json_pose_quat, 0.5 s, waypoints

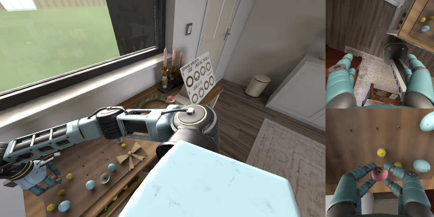R 537 -2 57, 0 0 -100, -90 44 0, 15, tips 19 -16 130, 19 15 130, -19 14 130, -19 -15 131. L 346 307 282, 0 0 -100, 0 -100 0, 112, tips 19 66 131, 19 -66 131, -19 -66 131, -19 66 131. Base. Head -67 45. Camera 86 -73 582, 27 -65 -71, -92 -39 0
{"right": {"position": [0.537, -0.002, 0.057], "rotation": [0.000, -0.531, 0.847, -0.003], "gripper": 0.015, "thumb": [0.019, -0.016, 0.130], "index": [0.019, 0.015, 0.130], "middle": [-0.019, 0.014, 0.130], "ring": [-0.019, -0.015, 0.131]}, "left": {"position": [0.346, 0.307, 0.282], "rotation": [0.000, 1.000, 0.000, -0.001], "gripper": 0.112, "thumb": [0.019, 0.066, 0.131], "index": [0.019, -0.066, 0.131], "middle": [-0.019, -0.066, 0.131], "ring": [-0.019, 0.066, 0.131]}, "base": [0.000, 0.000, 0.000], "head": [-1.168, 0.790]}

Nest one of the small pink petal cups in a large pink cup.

{"right": {"position": [0.537, -0.003, 0.088], "rotation": [-0.001, -0.531, 0.847, -0.002], "gripper": 0.001, "thumb": [0.019, -0.010, 0.128], "index": [0.019, 0.004, 0.126], "middle": [-0.019, 0.004, 0.126], "ring": [-0.019, -0.003, 0.126]}, "left": {"position": [0.345, 0.307, 0.282], "rotation": [0.000, 1.000, 0.000, 0.000]}}
